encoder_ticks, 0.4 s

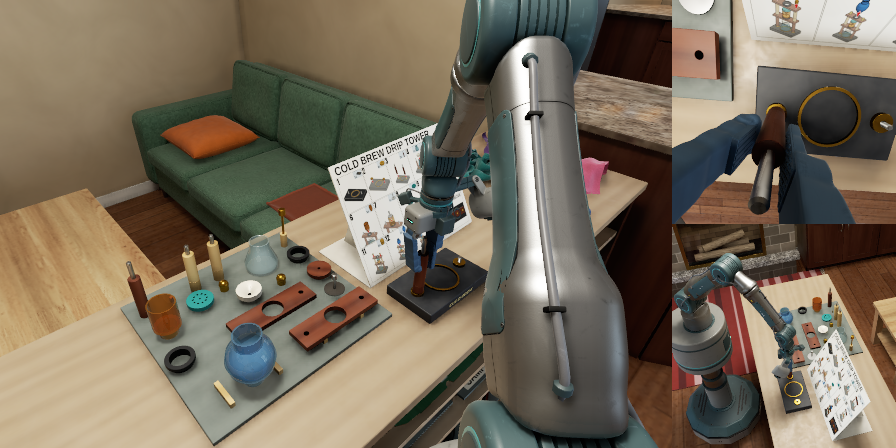R joints 31 42 98 1 39 147, 523 -296 118, 1 0 -100, 3 -100 0, 24. Torso joints 229. Base. Camera -33 223 713, 73 -39 -56, -47 -88 0
2402,2524,3167,2055,2496,3719,24,229,0,0,2048

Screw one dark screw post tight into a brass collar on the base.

2403,2522,3171,2056,2500,3941,18,229,0,0,2048
